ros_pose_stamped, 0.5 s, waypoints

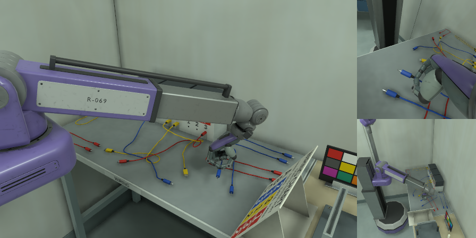R 565 -232 811, -18 -20 -96, -49 87 -9, 0, tips 18 39 104, 20 53 103, 7 33 74, -8 30 67, -17 31 59. Base. Camera -95 -701 1423, 62 63 -46, 70 -71 -2
pose: {position: {x: 0.5654, y: -0.2318, z: 0.8115}, orientation: {x: 0.244, y: -0.960, z: 0.076, w: 0.114}}
gripper: {position: 0.0000}
thumb: {thumb_x: 0.0176, thumb_y: 0.0394, thumb_z: 0.1039}
index: {index_x: 0.0196, index_y: 0.0530, index_z: 0.1034}
middle: {middle_x: 0.0068, middle_y: 0.0325, middle_z: 0.0741}
ring: {ring_x: -0.0080, ring_y: 0.0296, ring_z: 0.0673}
little: {little_x: -0.0171, little_y: 0.0312, little_z: 0.0594}
base: {forward: 0.0000, left: 0.0000, turn_left: 0.000}

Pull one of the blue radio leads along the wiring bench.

pose: {position: {x: 0.5576, y: -0.1642, z: 0.8523}, orientation: {x: 0.123, y: -0.985, z: 0.060, w: 0.103}}
thumb: {thumb_x: 0.0179, thumb_y: 0.0433, thumb_z: 0.1019}
index: {index_x: 0.0203, index_y: 0.0482, index_z: 0.1004}
middle: {middle_x: 0.0067, middle_y: 0.0324, middle_z: 0.0739}
ring: {ring_x: -0.0080, ring_y: 0.0296, ring_z: 0.0648}
little: {little_x: -0.0165, little_y: 0.0314, little_z: 0.0602}
base: {forward: 0.0000, left: 0.0001, turn_left: 0.000}
